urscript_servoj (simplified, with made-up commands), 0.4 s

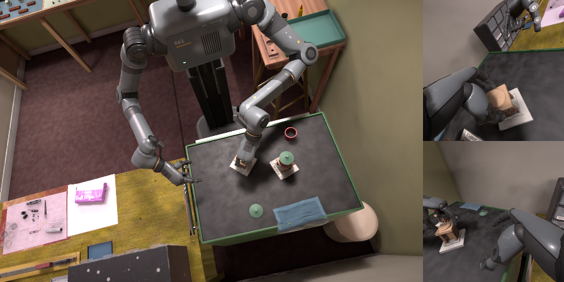R joints -3 34 -4 115 69 -61 18, 511 -184 115, -12 69 -71, 98 18 1, 55, tips 17 -2 124, 28 94 125, 6 44 75, -13 40 67. L joints 28 44 -52 118 34 -61 30, 511 40 94, -4 -4 -100, -79 62 0, 34, tips 17 -12 124, 27 -80 125, 6 -45 63, -14 -43 56. Torso joints 863. Base. Camera 872 -16 1167, -41 -5 -91, 25 95 -17
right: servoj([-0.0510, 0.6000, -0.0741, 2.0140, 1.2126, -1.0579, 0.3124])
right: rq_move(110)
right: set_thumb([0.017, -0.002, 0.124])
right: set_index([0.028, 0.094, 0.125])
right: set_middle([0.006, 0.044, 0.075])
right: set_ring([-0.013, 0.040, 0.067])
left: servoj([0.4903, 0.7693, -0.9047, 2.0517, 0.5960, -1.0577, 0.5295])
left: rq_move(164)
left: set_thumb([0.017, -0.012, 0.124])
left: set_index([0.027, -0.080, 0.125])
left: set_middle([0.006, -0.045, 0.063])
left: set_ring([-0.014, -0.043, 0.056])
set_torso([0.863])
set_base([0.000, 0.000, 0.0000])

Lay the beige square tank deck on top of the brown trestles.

right: set_middle([0.006, 0.044, 0.076])
right: set_ring([-0.013, 0.041, 0.067])
left: servoj([0.4805, 0.7622, -0.9137, 2.0361, 0.5817, -1.0412, 0.5268])
left: rq_move(203)
left: set_thumb([0.017, -0.023, 0.123])
left: set_index([0.026, -0.070, 0.123])
left: set_ring([-0.013, -0.043, 0.056])
